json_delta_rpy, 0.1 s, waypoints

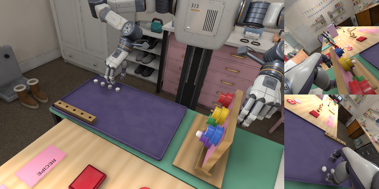R 472 -266 67, 0 1 -100, 95 -31 -1, 40, tips 15 19 124, 24 74 125, 6 75 125, -10 40 66, -21 39 60. L 588 239 162, 28 -16 -95, -96 4 -29, 46, tips 15 -16 124, 24 -77 125, 7 -77 125, -10 -40 66, -21 -39 59. Base. Camera 1086 122 535, -73 -31 -60, -43 90 6

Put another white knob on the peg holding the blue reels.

{"right": {"position": {"x": 0.0, "y": 0.0, "z": -10.0}, "rotation": {"roll": 0.6, "pitch": 0.0, "yaw": -0.1}, "grip": 0.33, "thumb": {"thumb_x": 0.0, "thumb_y": 5.0, "thumb_z": 0.0}, "index": {"index_x": 0.0, "index_y": -4.0, "index_z": 0.0}, "middle": {"middle_x": 0.0, "middle_y": -5.0, "middle_z": 0.0}, "ring": {"ring_x": 0.0, "ring_y": 0.4, "ring_z": -0.9}, "little": {"little_x": -0.6, "little_y": -0.1, "little_z": -0.5}}, "left": {"position": {"x": -0.8, "y": -0.3, "z": 0.0}, "rotation": {"roll": -0.5, "pitch": 0.0, "yaw": 0.4}, "grip": 0.49, "thumb": {"thumb_x": 0.2, "thumb_y": 1.3, "thumb_z": -0.5}, "index": {"index_x": 0.1, "index_y": -0.3, "index_z": 0.0}, "middle": {"middle_x": 0.0, "middle_y": 0.1, "middle_z": 0.0}, "ring": {"ring_x": -0.1, "ring_y": 0.5, "ring_z": 0.3}, "little": {"little_x": 0.3, "little_y": -0.2, "little_z": -0.7}}}
